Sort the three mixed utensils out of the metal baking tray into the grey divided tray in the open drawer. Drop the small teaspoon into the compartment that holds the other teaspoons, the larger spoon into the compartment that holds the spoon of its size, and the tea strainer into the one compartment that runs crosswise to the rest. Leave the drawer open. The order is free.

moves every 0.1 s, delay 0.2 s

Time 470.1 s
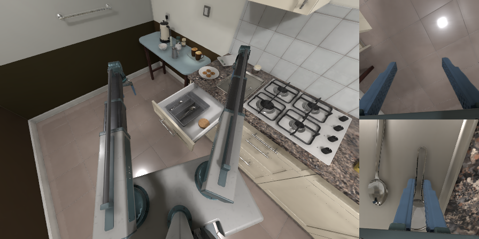C557 R616674465505600495428507570015e602611445 L397674420499600500404499471080e404611395

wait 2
R499494498e499497500 L499495499e499497500
R499487498e499489500 L499487499e499489500
R499479499e499482500 L499479499e500482500
R500476499e500478501 L500476499e500478500
R500479499e500482501 L500480499e500482500
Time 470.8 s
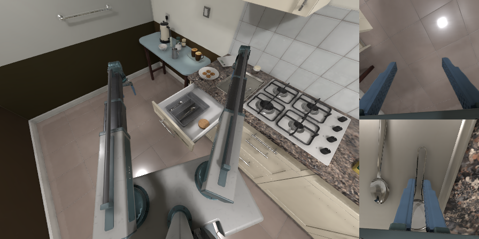C557 R616674465505600495428507570014e602612445 L397674420499600500404499471080e404612395

R500487499e500490500 L500488499e500490500
hold
R499498499
hold
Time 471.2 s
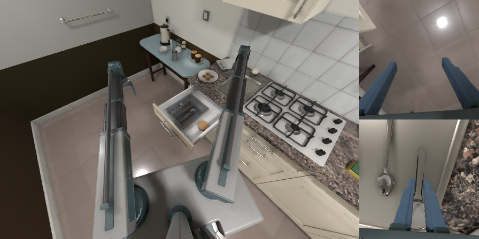C557 R616674465505600495428507570014e602611445 L397674420499600500404499471080e404611395

hold
R494497496501497500500
R487497493501493500500
R478497489501488500500
R473497486500485500500
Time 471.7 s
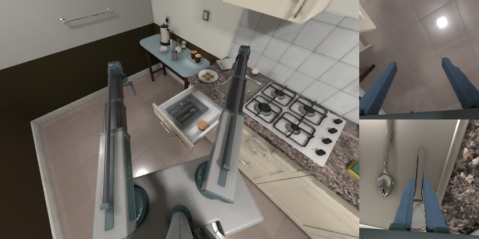C557 R615674464505600495428507569014e601611444 L397674420499600500404499471080e404611395

R469497484500483500500
R467497483500482500500
R466497483500481500500
R466498483500481501500
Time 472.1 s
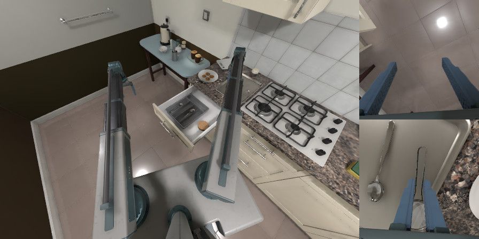C557 R604674460506600497415507553014e591611438 L397674420499600500404499471080e404611395

R465498483500481501500
R466498483501481501500
R466498483501481500500
R466498483500481500500
